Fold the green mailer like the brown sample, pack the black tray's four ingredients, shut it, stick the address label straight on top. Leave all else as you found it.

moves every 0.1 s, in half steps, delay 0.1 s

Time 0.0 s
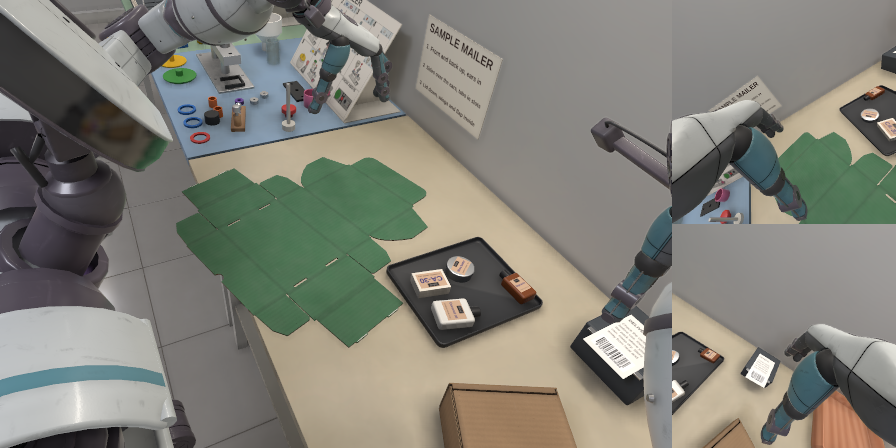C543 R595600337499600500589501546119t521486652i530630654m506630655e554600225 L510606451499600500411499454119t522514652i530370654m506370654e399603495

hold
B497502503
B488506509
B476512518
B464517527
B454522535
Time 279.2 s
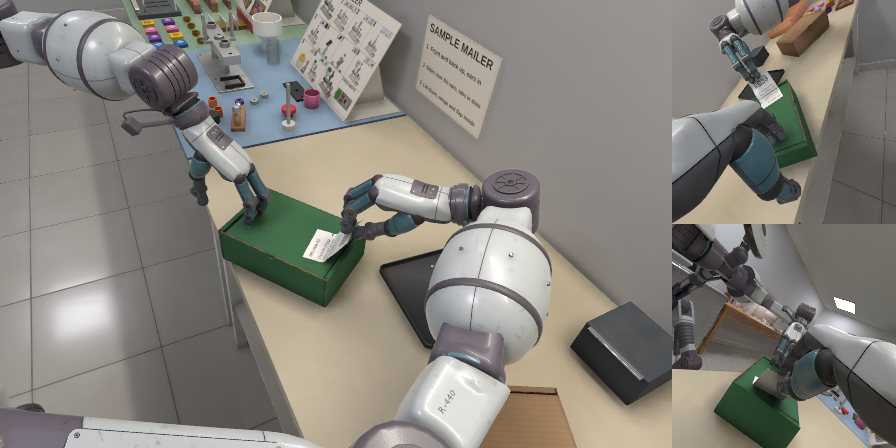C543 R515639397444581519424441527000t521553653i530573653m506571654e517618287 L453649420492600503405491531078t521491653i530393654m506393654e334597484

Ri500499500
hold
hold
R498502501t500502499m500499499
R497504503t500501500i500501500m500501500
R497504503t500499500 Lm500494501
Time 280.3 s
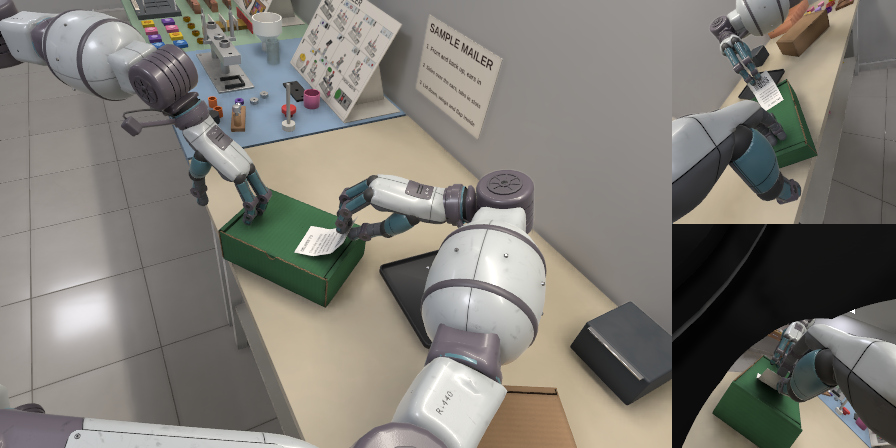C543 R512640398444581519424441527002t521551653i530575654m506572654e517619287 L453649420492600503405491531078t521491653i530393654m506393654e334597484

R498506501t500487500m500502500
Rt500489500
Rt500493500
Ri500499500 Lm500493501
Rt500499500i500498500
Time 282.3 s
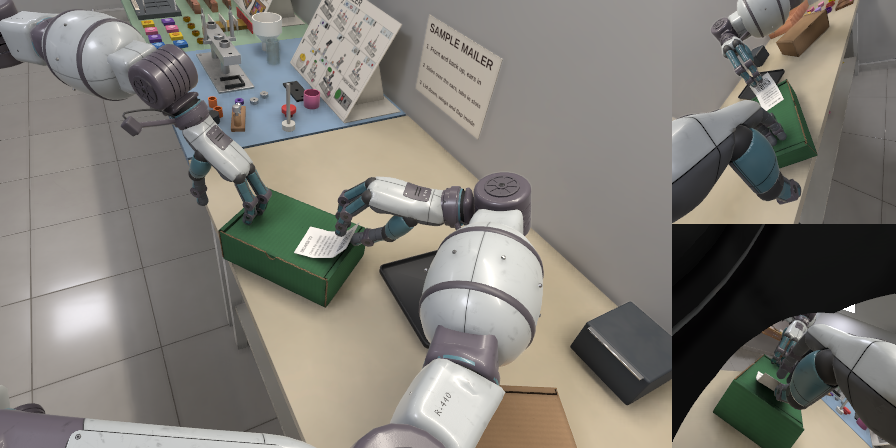C543 R512641398444581519424441527009t522542653i530572655m506571655e517620287 L453649420492600503405491531078t521491653i530393654m506393654e334597484

R504502499i500495500m500495500
R507502499t500502500i500499500m500500499 L500508500
R506500500t500505499i500498499m500500499 L500504500
R495484504t501509498i500496498m500500499 L501500502
R482462510t501510497i500495497m500498499e503482500 L501498502m501495501
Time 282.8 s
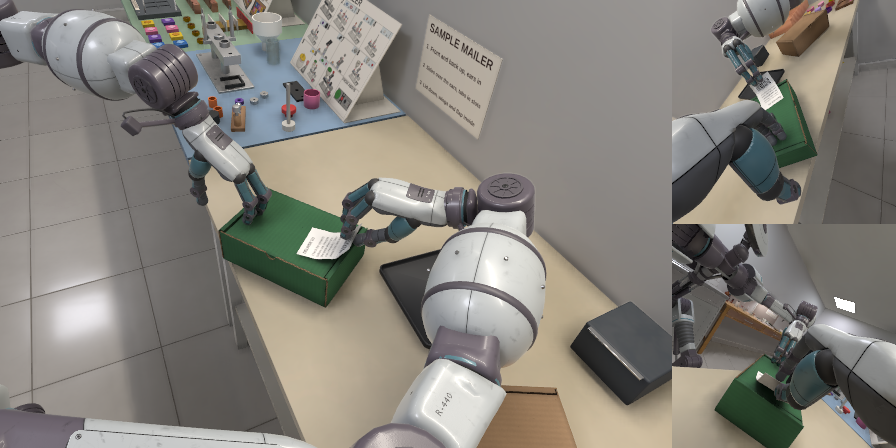C543 R513641398444581519424441527003t522543653i530566654m506566654e517620287 L453649420492600503405491531079t521491653i530393654m506391655e334597484

R476450513e504476502 L500496500
R474450512t500507498i500495499m500496499 L499492498m501499501
R469460516503502503500 L493482504m500503499
R462470520505504506500e496526501 L482468510m499505499
R454484524509506511500t500508498i499495498e490554501 L479462516m499505499
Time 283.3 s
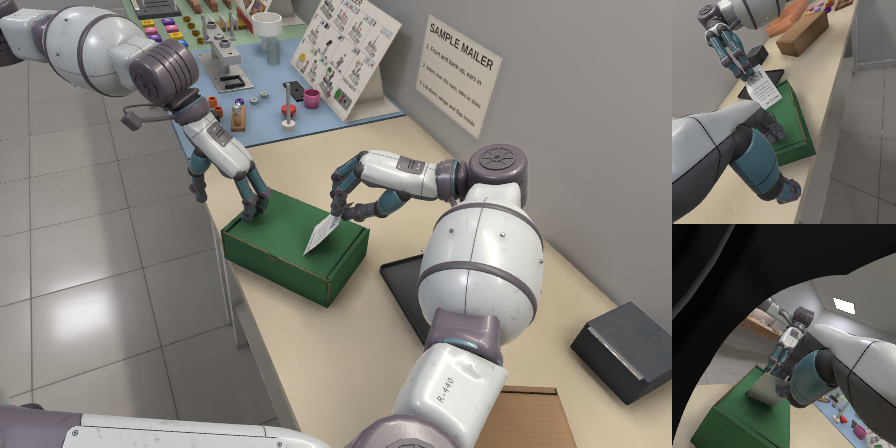C543 R507630401444580520424441527000t522547652i530564654m506565654e518615287 L453646421490599503406490531080t521491653i530393654m507388656e334596484

R447494528512508514500t500507498e485572498 L483464520
R444500528513510515500t501508498e480580499 L491472529
R446502526513510515500i500495498e476584500 L499478535
R463500519509508511500m501497499e481558503 L502486527
Rt501508498i500494498
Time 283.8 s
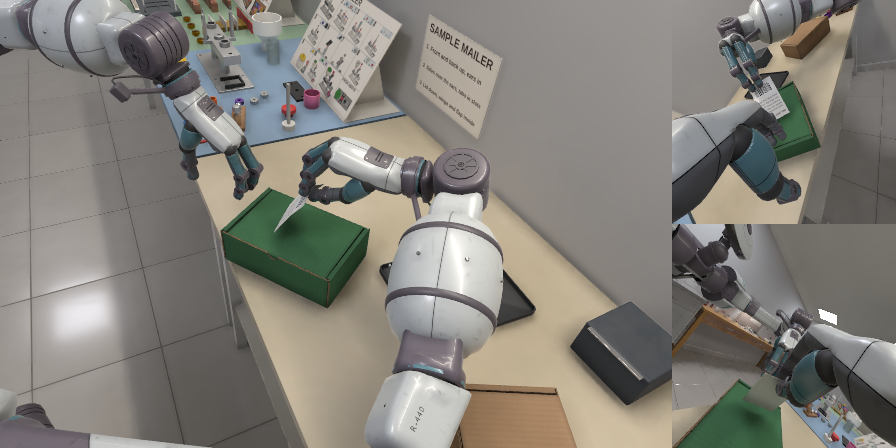C543 R493627409438572532433430526000t522548652i529564654m506565654e513634287 L449638427490599503406490531078t521491653i530393654m506393655e328592484

Rt500507498i500495498 L500500503
R500502500501500502500t500505499i500496499 L500500500
R500502500m500497499 L500500500
hold
hold
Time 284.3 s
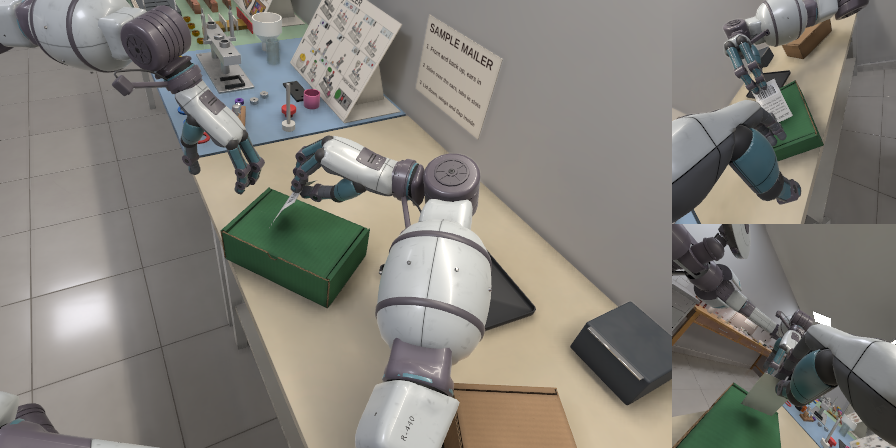C543 R491627410437569534435428526000t522547653i530564654m506564654e512637287 L449637429490599503406490531078t521491653i530393654m506393655e327592484

hold
hold
hold
R499500498
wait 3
Re504492499
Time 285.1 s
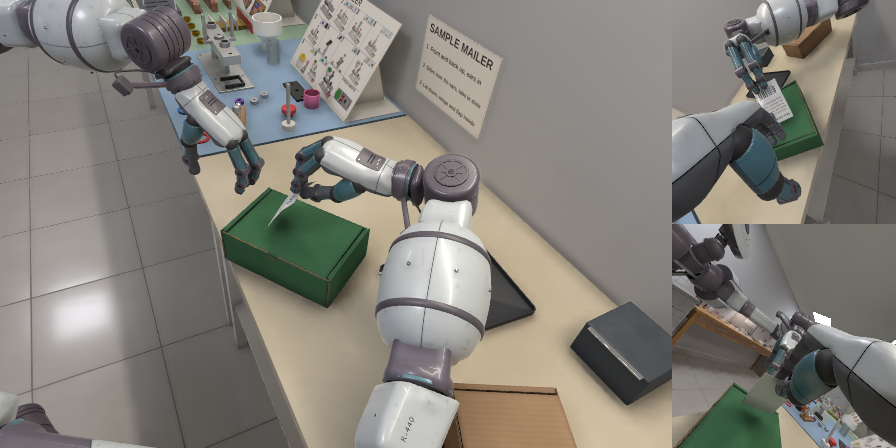C543 R491627410437569534435428525000t522547653i530564654m506564654e512637287 L449637429490599503406490531078t521491653i530393654m506393655e327592484

R498500501e510472494
Re515454487
Re515448484
Re514448485
Re512450489
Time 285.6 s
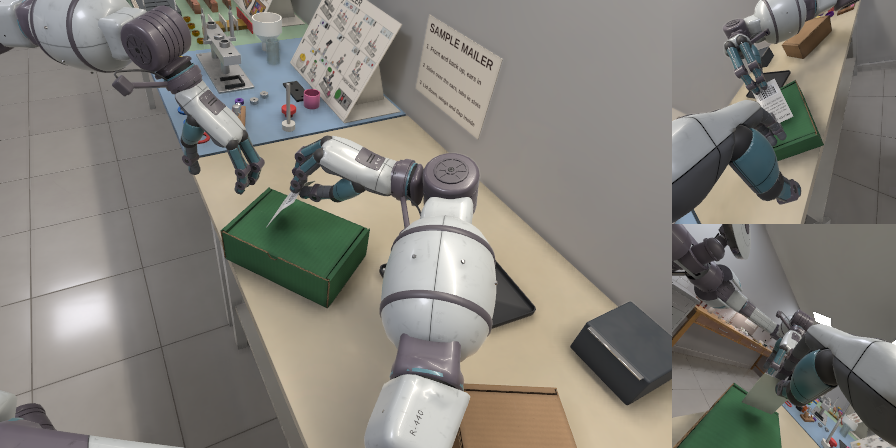C543 R490627410437569534435428525000t522547653i530564654m506564654e515629285 L449637429490599503406490531078t521491653i530393654m506393655e328592484

Re511452491
Re509452492
Re509452495
Re507458496
hold
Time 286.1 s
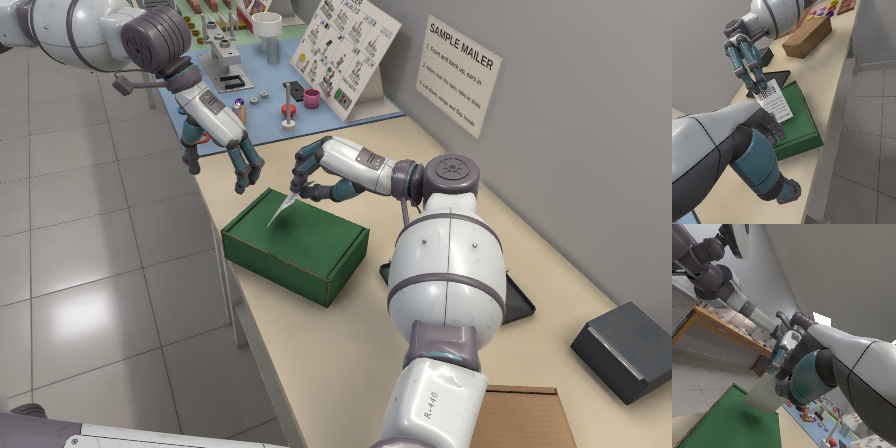C543 R491627410437569534435428525000t522547653i530564654m506564654e518613282 L449637429490599503406490531078t521491653i530393654m506393655e328592484

hold
hold
hold
R500500500494506502500e498510491 L506502498
R498502501488514505500e495520483 L509504495
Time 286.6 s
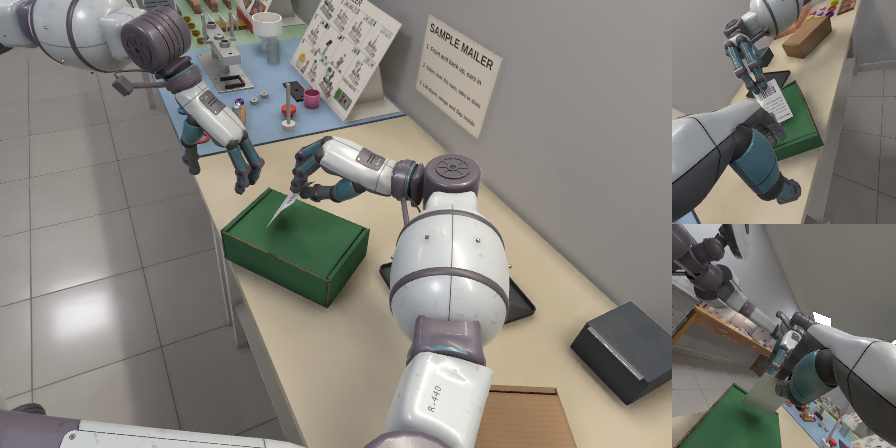C543 R491627410437569534436428528000t522547653i530564654m506564654e518614281 L450637429490599503406490531078t521491653i530393654m506393655e328592484

R498506501485516508500e494526478 L513504494
R498504501488516508500e495524483 L513504494
R495512504494510505500e494526487 L512504495
R495518504e495528497 L512504495
R507528496e493534498 L510504494
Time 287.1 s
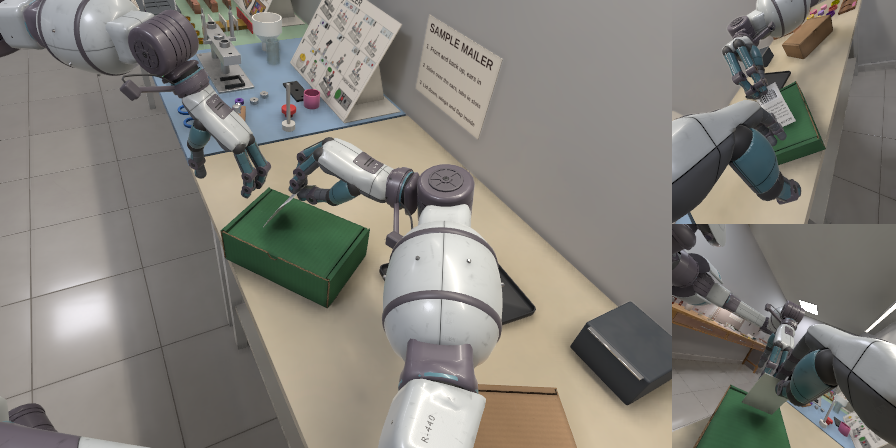C543 R490629411437569535443428540000t522547653i530564654m506564654e517619277 L453638427490599503406489531078t521491653i530393654m506393655e331592484

R524536487e490542495 L512506495
R532544482e486552496 L513504494500502500500
R534550481e483558499 L512504492
R526550488e483554499 L513504494
R517546493t501507497e486548505 L512504495
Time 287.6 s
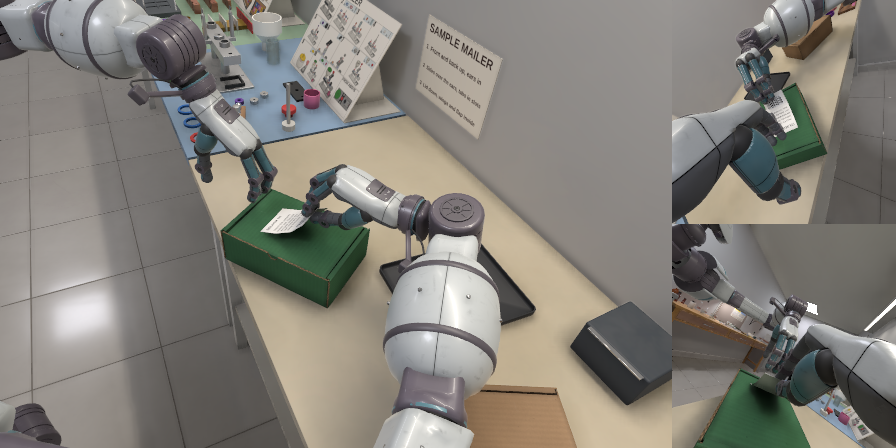C543 R497640407437569535443428540000t522547653i530564654m506564654e514631277 L456639425490599503406489532078t521491653i530393654m506393655e335593483

R509538495t501506498i500497499e486544505
R504528499e487536506
R500516500e491522505
Rt501507498i500496498e496508501
Rt501508497m500496498
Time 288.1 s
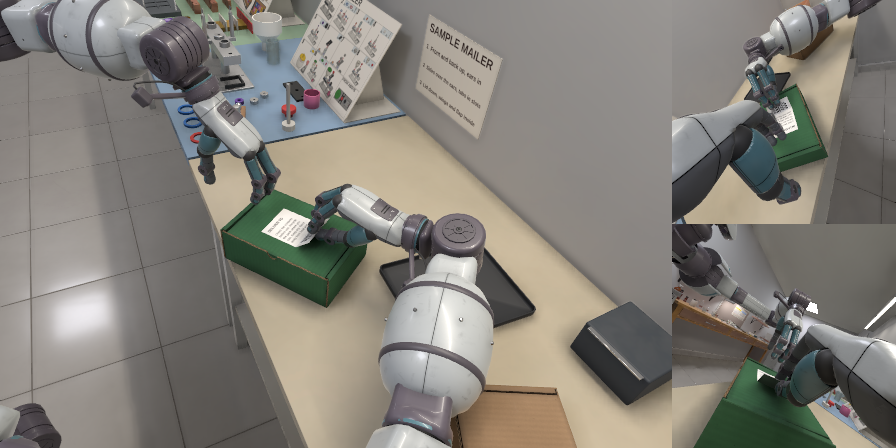C543 R498648406437569535443428540000t522547653i530563654m506565655e510642278 L457640425490599503406489532078t521491653i530393654m506393655e337593483

Rt501510497i500495498m500495498
hold
hold
L521510484500490497500
L542518469499480493500e539500495
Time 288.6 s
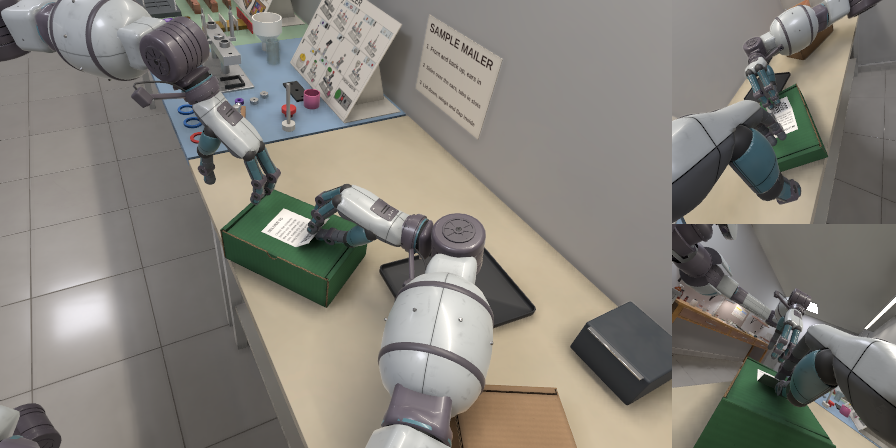C543 R498648406437569535443428540000t522547653i530563654m506565655e510642278 L457640425490599503406490531078t521491653i530393654m506393655e337593483

L548522463499476493500e546502494
L540522470498480494500e540506494
L527528479499488496500
L512530489
L503526497
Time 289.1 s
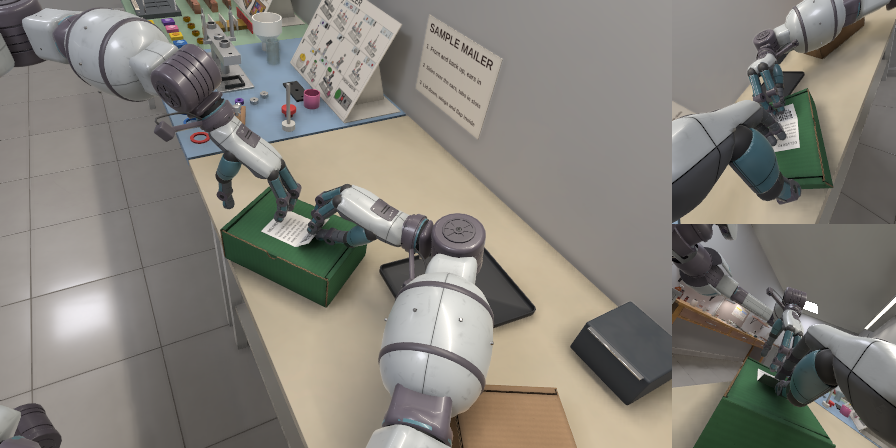C543 R498648406437569535443428540000t522547653i530563654m506565655e510642278 L467647417494600501401494515078t521491653i530393654m506393655e347594482

L500518500
L500510500
L500506500
L502500499
L506494498
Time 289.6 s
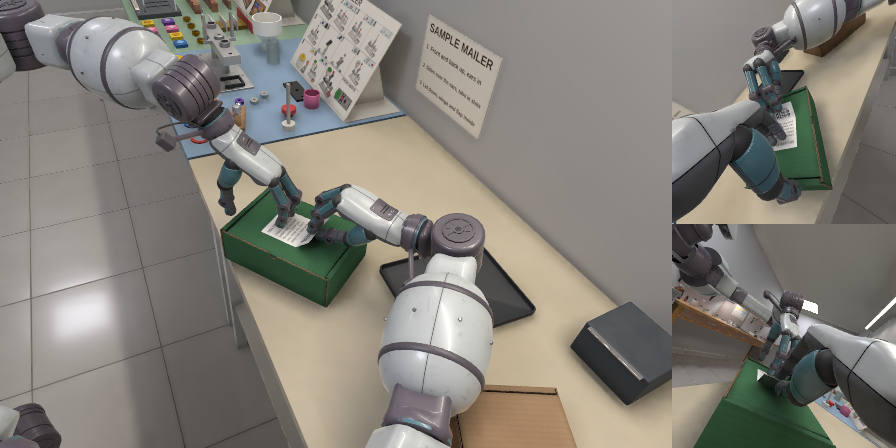C543 R498648406437569535443428540000t522547653i530563654m506565655e510642278 L468649417495600501401495515078t521491653i530393654m505393654e347597482

L522494489m501499500
L532496482
L527504485
L513510494e511498498
L502510499
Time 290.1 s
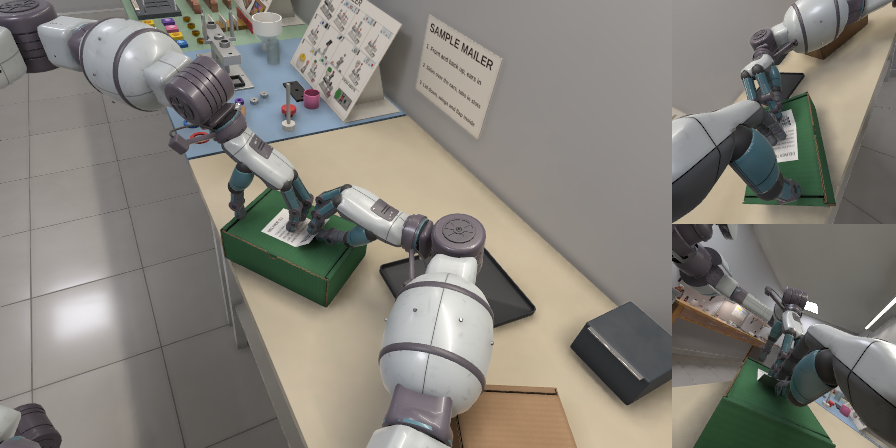C543 R498648406437569535443428540000t522547653i530563654m506565655e510642278 L473649414494600501401494516078t521491653i530393654m506393654e353596481

L498508501
Lm499500501
Lm499500501
hold
Ri499496499m500494497 Lm499499501
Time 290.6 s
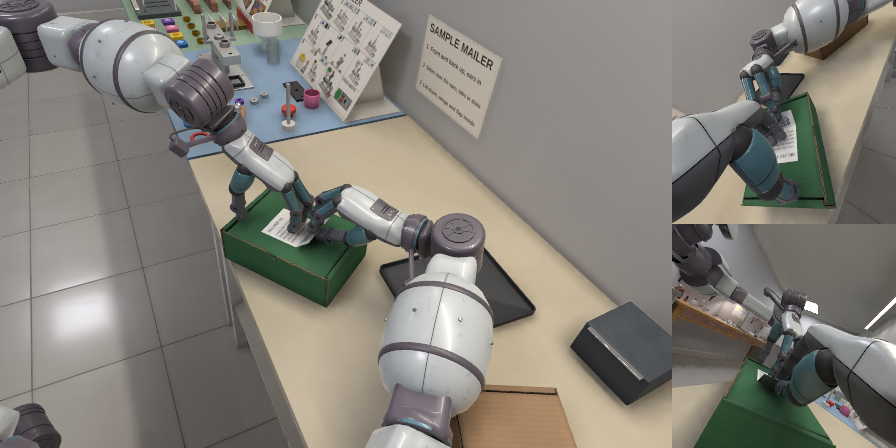C543 R498648406437569535443428540000t522547653i530563654m506565655e510642278 L474649414496600501401496516078t521491653i530393654m506394654e354596481

Rt501507498i499497499m500496498
Rt500502499i500499499m500499499 Lm499498501
R498500501t501500500i501500500m501500500
R500498503t500499500i501501500m500501500
R500496503i500501500m500501500
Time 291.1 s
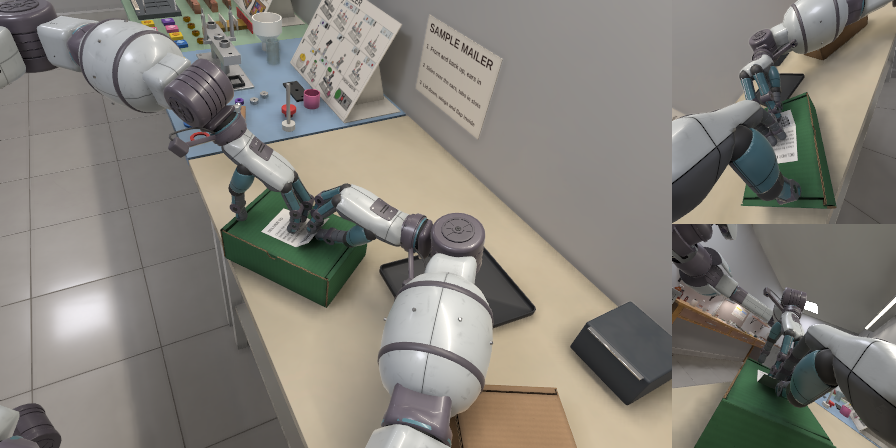C543 R498647406437569535443428540000t522546653i530564654m506565655e510642278 L474649414496600501401496516078t521491653i530393654m506393654e354596481

R498496501t500499500i500502500m500502500
R500496500t500497500i500504500m500504500
Rt500493499i500509500m500511500 Lm500498501
R501498502t500492500i500509501m500514501
Rt500493500i500507501m500514502 Lm500498501
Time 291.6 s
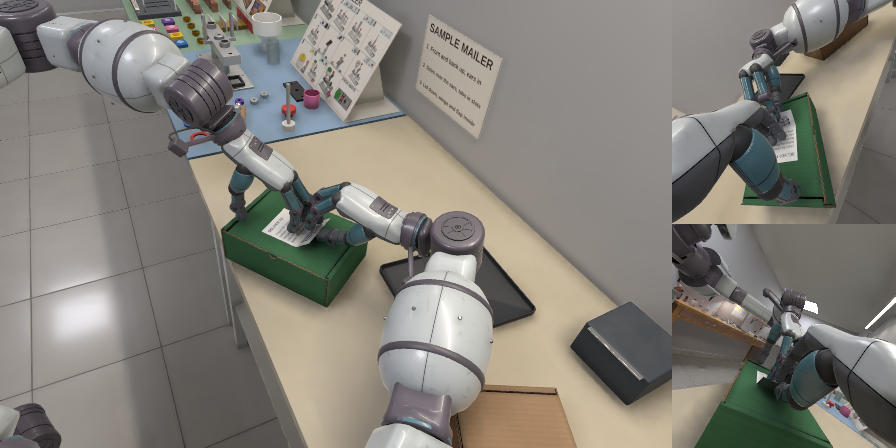C543 R498647406437569535443428540009t521540653i530570654m506568652e510642278 L473649414496600501401496516078t521491653i530393654m506393655e353596481

R498498501500500500500m500514503
Rm500514503
Rt501498500m500514504
Ri499501500
Rt501499501m500514505
hold
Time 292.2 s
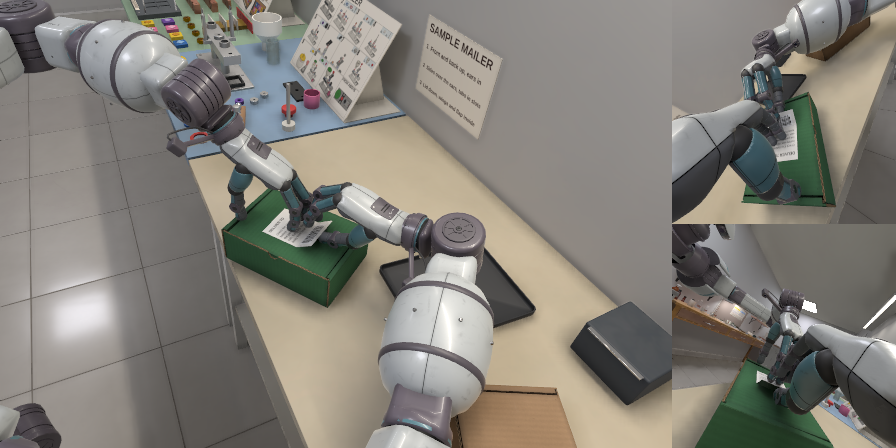C543 R498647406437569535444428541018t521536653i530575655m506573652e510642278 L473649414497600501401497515078t521491653i530393654m505393655e352597481

R498498501t501500501m499514505
R500498500m499514505 Lm501499499
R504498499
R506498498
R506498498
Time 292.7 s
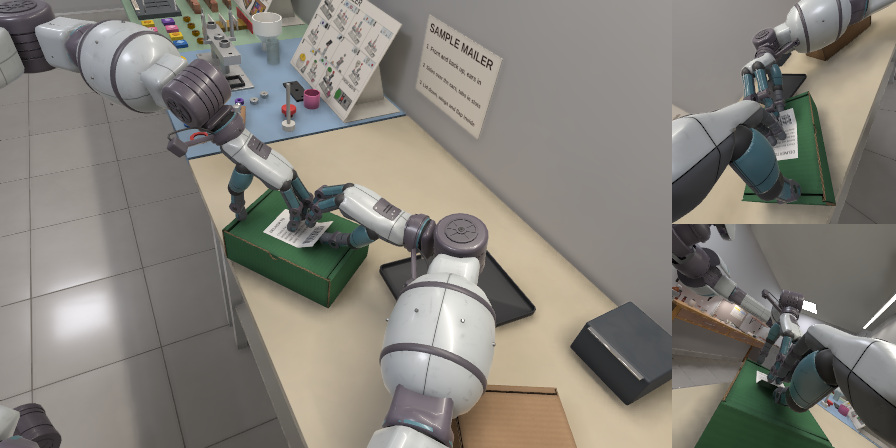C543 R499647405437569535444428541021t522536654i529576655m506579656e510642278 L473649414497600501401497514078t521491653i530393654m505393654e352597481

R506498498t500501500m499508502
R507498496t500501499m499506501 Lm502499500
R509498495m500503501
R507498496t500501499m500501500
Rm500499500 Lm500502500
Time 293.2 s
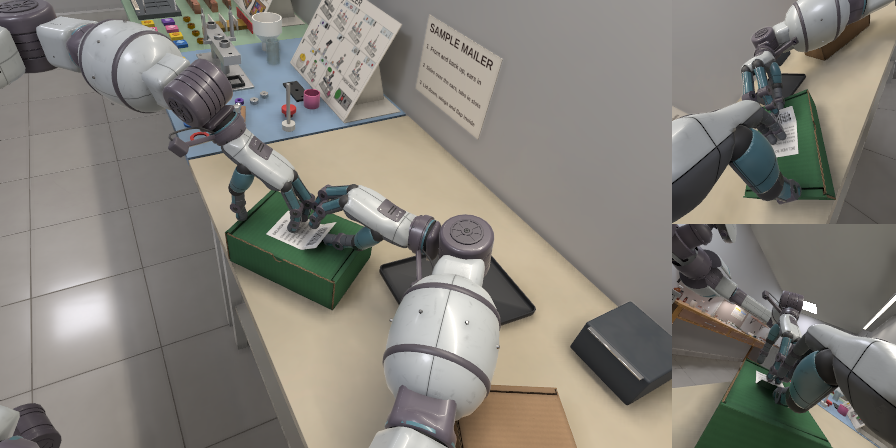C543 R501646404437569535444428540023t522536653i529576655m505584657e510642278 L474649414496600501401496515079t521491653i530393654m507390654e353597481

Rm500497499 Lm500503501
Rt499501500m500494498 Lm499503501
Rt499502500m500494498 Lm499504501
Rt500503501m500495499
Lm500504501
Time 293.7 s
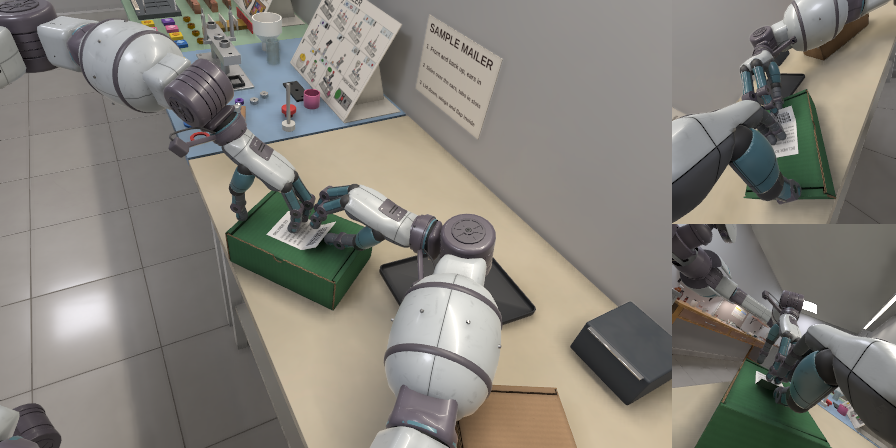C543 R501646404437569535443428540017t521539653i529576655m505577655e510641278 L474649414496600501401496516079t521491653i530393654m506391654e354596481

Rt500501500 Lm500504501
Rt500499500i500502500m500502500
R501500502t500495500i500505500m500505500
R500498503t500492500i500508500m500509500
Rt500489500i500510500m500510500 L497510500
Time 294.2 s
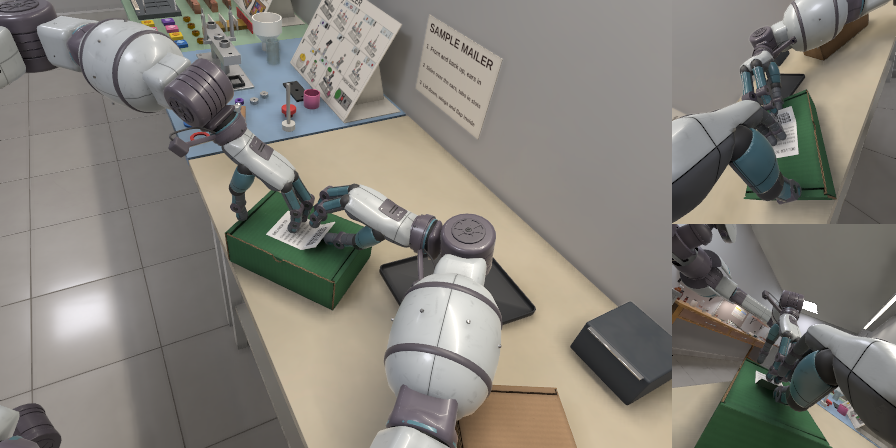C543 R501646404437569535443428540024t521536654i529581655m505581655e510641278 L474649414496600501401496516078t521491653i530393654m506392655e354596481

R498496501t500491500i500509500m500509500 Lm500503500
R501496502
R503496500
R503496500
R503496500
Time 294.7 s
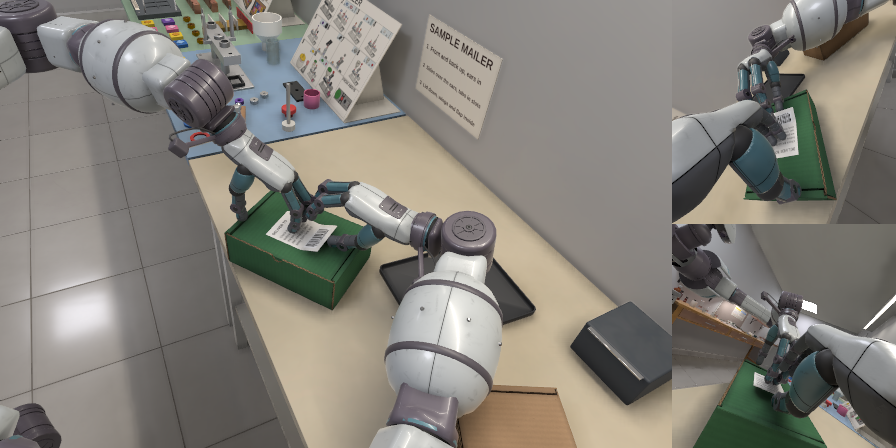C543 R501645404437569535443428540042t521527654i530589655m505590655e510641278 L474649414496600501401496516078t521491653i530393654m506393654e354596481

R504496499
R507498496
R506498498 Lm500502501
hold
hold
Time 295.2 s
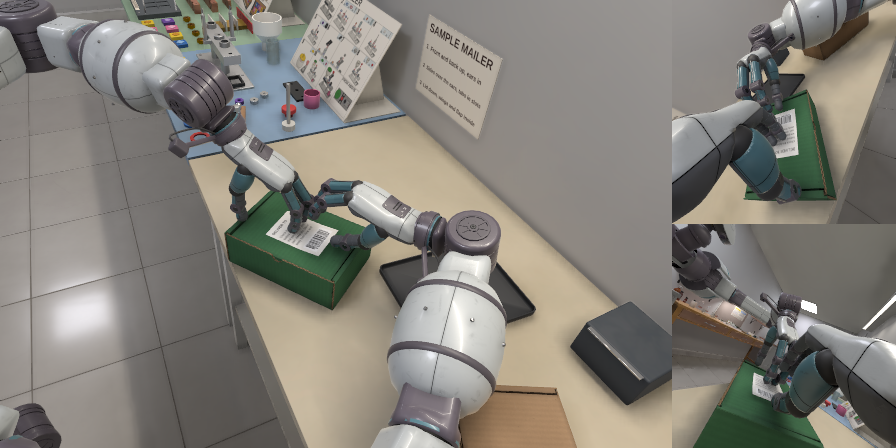C543 R503644404437569535443428540042t521527654i530589655m505590655e511640278 L474649414496600501401496516078t521491653i530393654m506393654e354596481

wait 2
R515484492t500498500i500502500m500502500 L498506501
R531468484t500494500i500505500m500505500 L497500503
R543458479t500491500i500508500m500508500e503494503 L498496501
R544460477t500489500i500510500m500510500 L498494504500502503500
R549460473t500489500i500511500m501511500 L496492525501514507500m500499500
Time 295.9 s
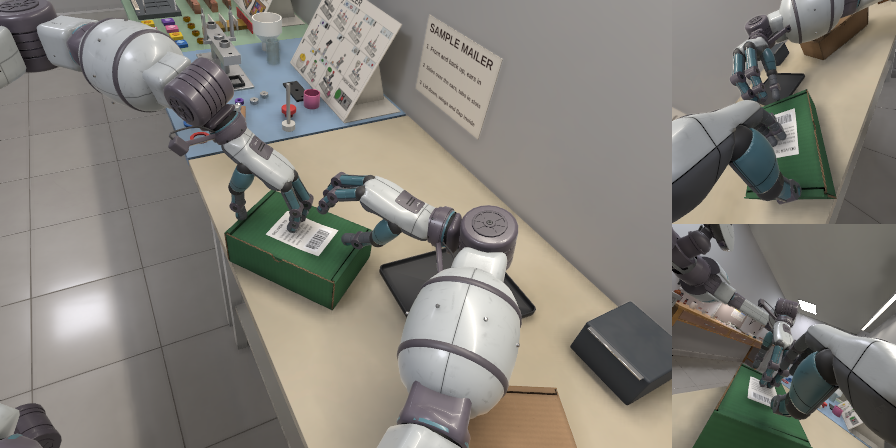C543 R508638401437569535443428540052t521522654i530594655m505595655e511639278 L473649414495600501401495516077t521491653i530393654m506395655e354596481

R556458470t500490500i500510500m501509500 L493494546502524511500m500498499
R560460469 L495504537501518507500
R560460469e511468506 L499512514500508503500
R560460469e511464506 L500510503
R557460468 L500506500
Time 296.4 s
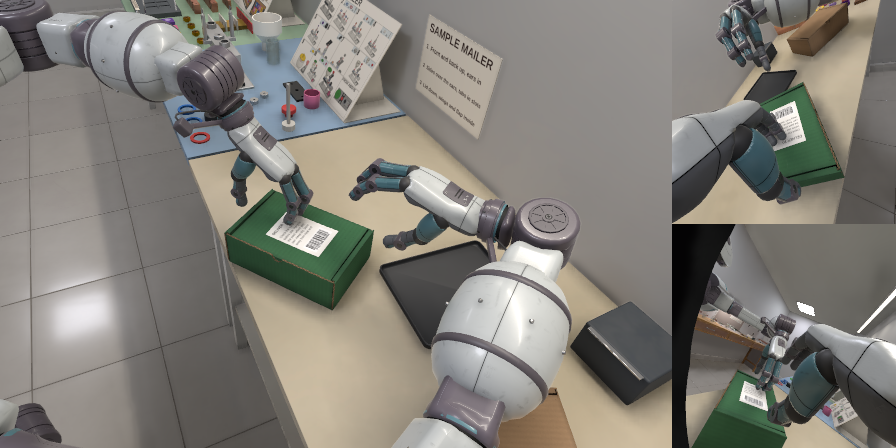C543 R523627393437569535444428540077t521509654i530607655m506606655e513633279 L472649421491600503405490528077t521491653i530393654m506394654e352596481

R535478482 L503498497m500498501
L510492494
L535494480e543488489
R500500500 L555500468e562490483
L541508477m500501500
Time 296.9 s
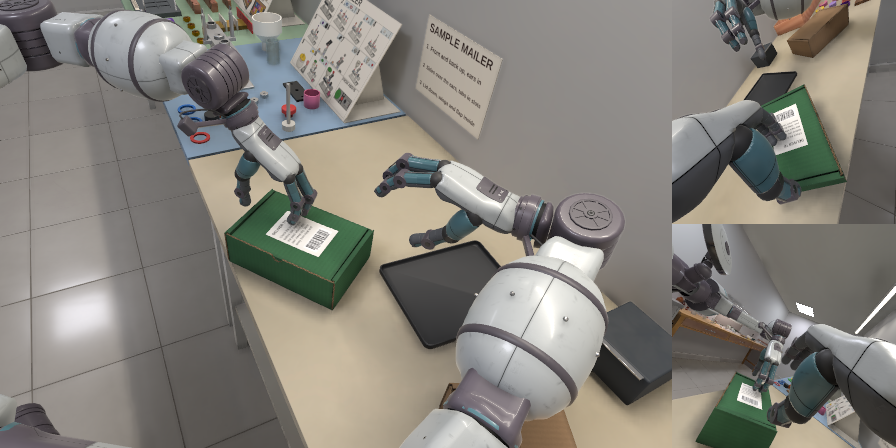C543 R531621389437569535443428540078t521509654i530607655m506607655e515629281 L475648419490599503405490528078t521491653i530393654m506392655e356595480

L515512492
hold
L497506503m500498500
L503500500m500498500
L510492496m499499501
